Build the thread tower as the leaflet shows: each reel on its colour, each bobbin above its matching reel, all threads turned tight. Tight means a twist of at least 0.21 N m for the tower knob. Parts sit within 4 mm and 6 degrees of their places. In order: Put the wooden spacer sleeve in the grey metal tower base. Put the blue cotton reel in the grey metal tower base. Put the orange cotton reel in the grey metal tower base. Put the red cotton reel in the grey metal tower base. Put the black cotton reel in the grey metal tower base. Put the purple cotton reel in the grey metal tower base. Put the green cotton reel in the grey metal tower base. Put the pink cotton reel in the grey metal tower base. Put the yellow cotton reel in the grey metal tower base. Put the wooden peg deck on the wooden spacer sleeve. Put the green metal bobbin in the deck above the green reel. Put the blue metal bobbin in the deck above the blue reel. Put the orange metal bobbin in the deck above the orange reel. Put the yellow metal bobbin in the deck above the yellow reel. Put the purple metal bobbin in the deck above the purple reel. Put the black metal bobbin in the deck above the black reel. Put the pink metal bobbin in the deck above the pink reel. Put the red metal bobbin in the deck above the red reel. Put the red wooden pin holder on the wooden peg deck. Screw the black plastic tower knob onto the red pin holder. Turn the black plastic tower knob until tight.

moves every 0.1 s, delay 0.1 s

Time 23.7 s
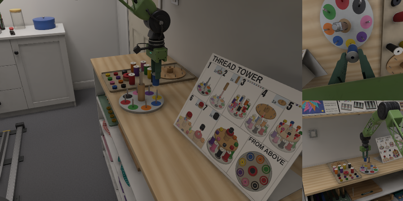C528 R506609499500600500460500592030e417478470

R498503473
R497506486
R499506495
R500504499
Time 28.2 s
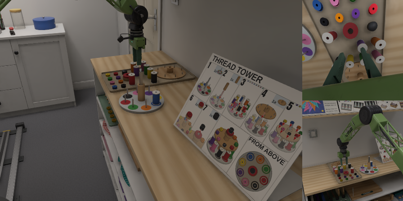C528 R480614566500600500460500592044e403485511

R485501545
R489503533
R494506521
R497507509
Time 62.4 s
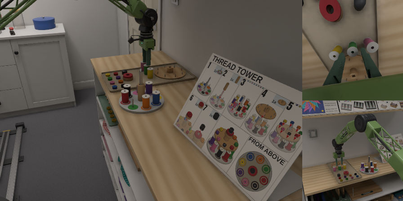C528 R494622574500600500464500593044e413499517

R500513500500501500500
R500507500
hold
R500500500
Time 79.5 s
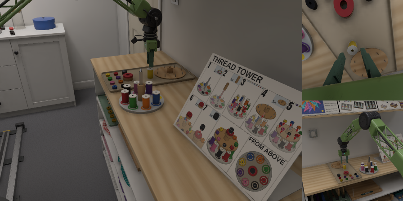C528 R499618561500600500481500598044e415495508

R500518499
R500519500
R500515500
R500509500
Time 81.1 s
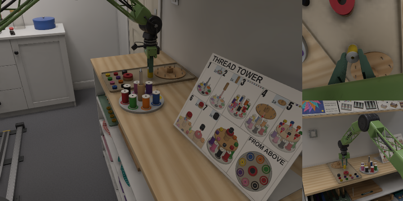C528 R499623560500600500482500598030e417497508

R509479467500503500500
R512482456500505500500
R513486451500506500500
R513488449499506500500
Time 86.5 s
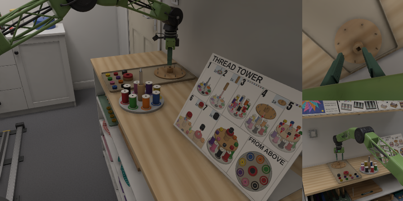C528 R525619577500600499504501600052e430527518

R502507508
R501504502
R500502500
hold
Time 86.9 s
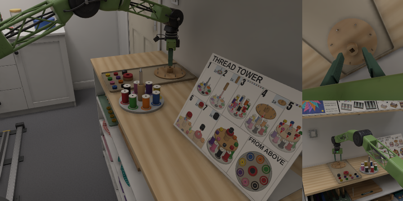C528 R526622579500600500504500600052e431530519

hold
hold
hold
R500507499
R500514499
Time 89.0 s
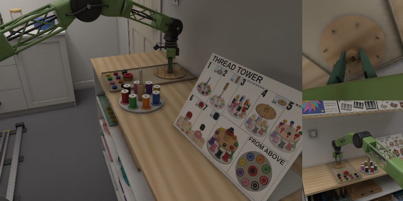C528 R525632578500600500503500600035e432533519

R491473479500501500500
R486468468
R483468461
R482471458
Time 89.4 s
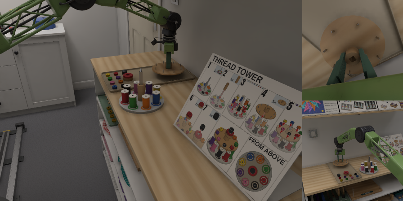C528 R521620568500600500504500600035e427514511

R481472458500501501500
R481473458
R481473457
R481473457499501500500
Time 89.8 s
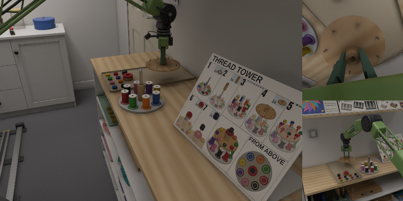C528 R513609549500600501504499600035e419493498

R481473457
R481474457
R482474457500501501500
R482475457
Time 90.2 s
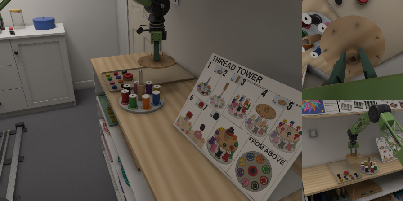C528 R504597530501600500505500600035e411477486

R481475457
R480477456
R481481456500501500500
R483488459
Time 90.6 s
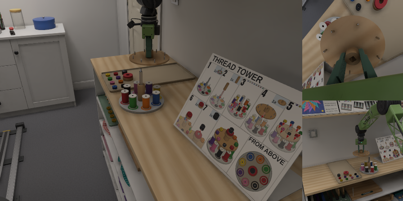C528 R496587511500600500506500600035e402464473

R485497466
R489506476
R494514486499501501500
R498515493
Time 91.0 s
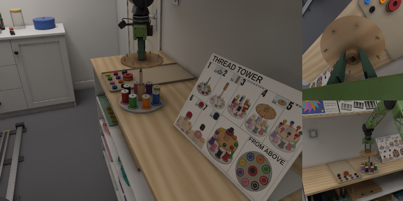C528 R490587498500600501507499600035e399461467

R499511498
R499504500
R500501500
hold
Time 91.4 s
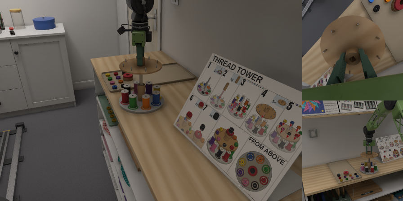C528 R490591497500600500508500600035e400462468

hold
hold
hold
R500505500
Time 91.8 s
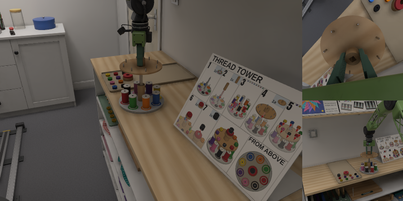C528 R490591497500600500508500600035e400462468

R499510501
R499512501
R499510500
R500510499
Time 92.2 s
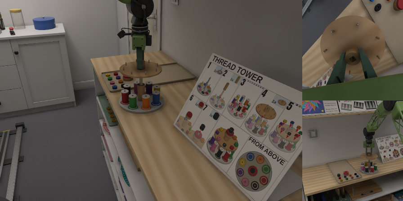C528 R489596497500600500508500600035e402463468

R500512500
R500519500
R500526500
R500526500
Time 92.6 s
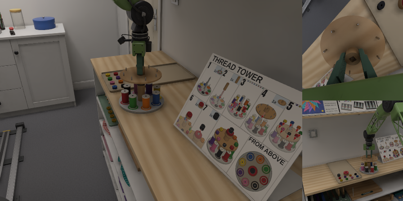C528 R490604497500600500508500600035e406467470

R500521500
R500515500
R500509500
R500503500
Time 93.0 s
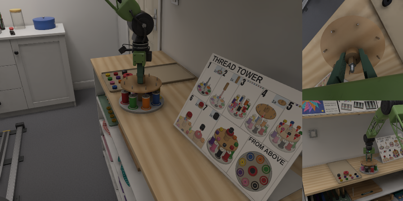C528 R490612497500600500508500600035e409470471

hold
hold
hold
R500500500500500500517
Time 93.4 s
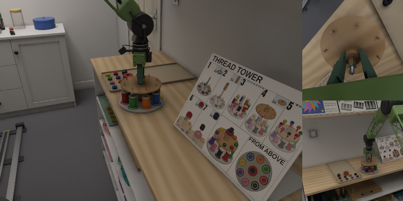C528 R490612497500600500508500600035e409470471

hold
hold
hold
R500496500
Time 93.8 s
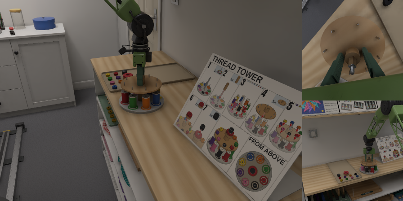C528 R490612497500600500508500600052e409470471

R500489500
R499477501
R498464502
R495461506500499500500
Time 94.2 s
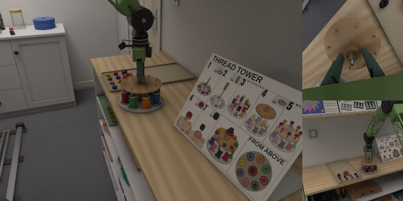C528 R489602498500600500508500600052e404466469

R490468512500498500500
R484480522500498500500
R477490531500498500500
R472496538500497500484
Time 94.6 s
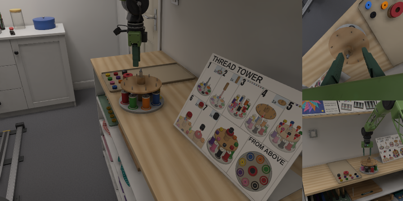C528 R482592507500600500505500600052e396460473

R470498541500496500500
R469497542500496500500
R468497543500496500500
R467498543500496500500
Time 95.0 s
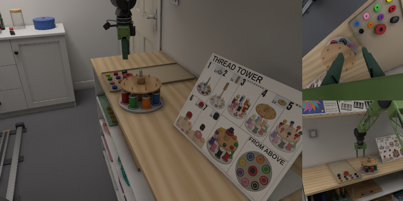C528 R469591525501600500499500600051e388457482

R468498543500496501500
R469498542501497501500
R469498541501497500500
R471499537500497500500
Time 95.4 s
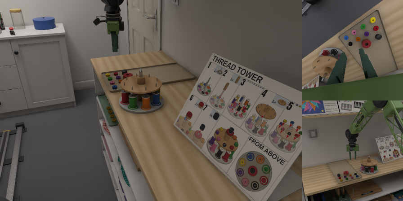C528 R455590543500600500494500600036e380456492

R478502529500497500500
R485513520
R490527514501499501500
R493541510500499501500
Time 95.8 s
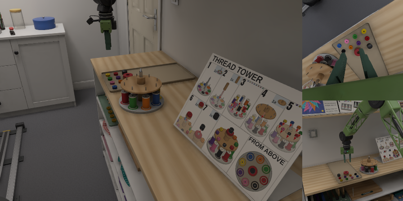C528 R447596553500600500491500600036e378458499

R496549506500499500500
R497551503
R499550502
R499543501
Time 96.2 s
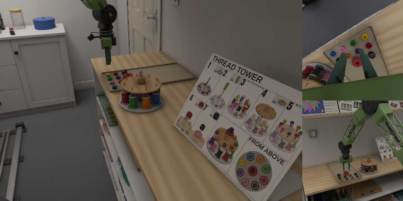C528 R446618555500600500490500600036e387468507

R499533501
R500521500
R500511500
R500504500
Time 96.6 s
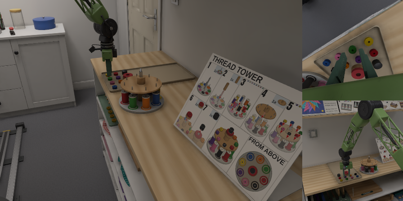C528 R446628555500600500490500600036e391474511

hold
hold
hold
R500504500
R500509500
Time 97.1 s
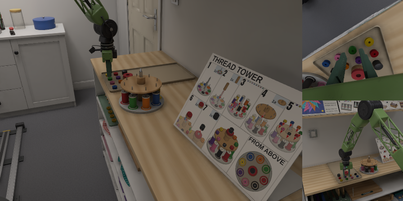C528 R446629555500600500490500600036e391474511

R500513500
R500514500
R500512500
R500507500
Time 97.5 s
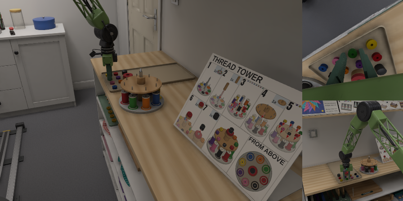C528 R446635555500600500490500600036e394477513

R500502500
hold
R500500500500500500464
hold
hold
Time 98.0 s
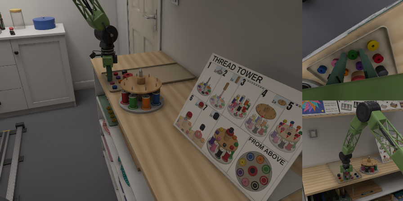C528 R446635555500600500490500600033e394478513

hold
hold
hold
R500499500
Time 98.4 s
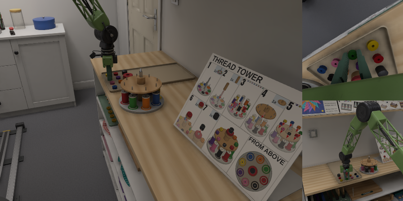C528 R446635555500600500490500600023e394478513

R501494498
R503487494
R507480481
R511476467
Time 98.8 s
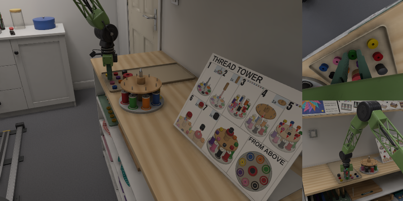C528 R447631553500600500490500599023e393474509

R515475457
R517477453
R518480451
R519480451
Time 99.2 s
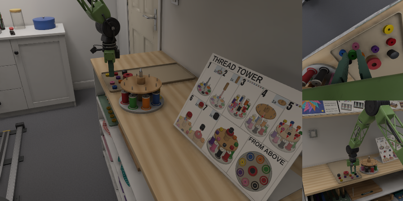C528 R454621534500600500490500599023e394466494

R520481452
R520481452
R521482452
R522482452
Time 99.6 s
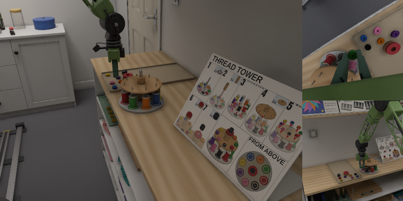C528 R462613513500600500490500599023e395461479

R524483452
R525484453
R527487455
R527490460
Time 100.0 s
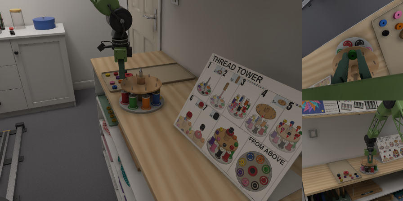C528 R473605492500600500490500599023e397459465

R523498471
R515506482
R508508492
R503506498
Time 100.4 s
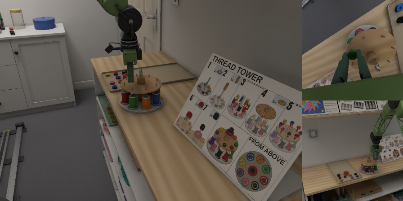C528 R481605481500600500490500599023e402461460

R500503501
hold
hold
hold
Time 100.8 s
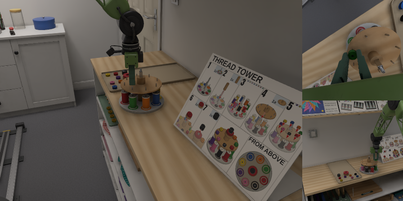C528 R482607481500600500490500600023e402462461

R499505500
R499509500
R500511500
R500510500
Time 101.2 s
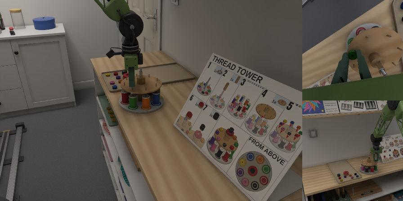C528 R481610481500600500490500600023e404463461

R500509500
R500508500
R500505500
hold
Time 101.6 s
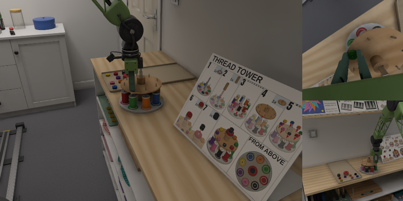C528 R481613481500600500490500600023e406465462

hold
R501500500500500500513
hold
R500500500
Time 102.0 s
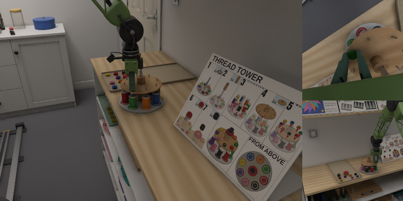C528 R482613481500600500490500600032e406465462

hold
R500499500
R500493500
R498487501
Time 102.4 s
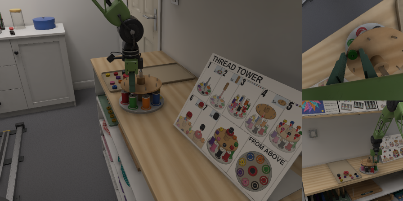C528 R482612481500600500490500600036e405464461

R491484503
R483487506
R474493514
R469501523
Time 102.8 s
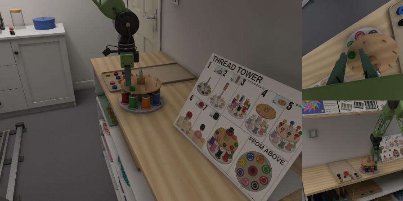C528 R475607484500600500490500600036e398459463

R469508534
R473512540
R477515545
R482517547
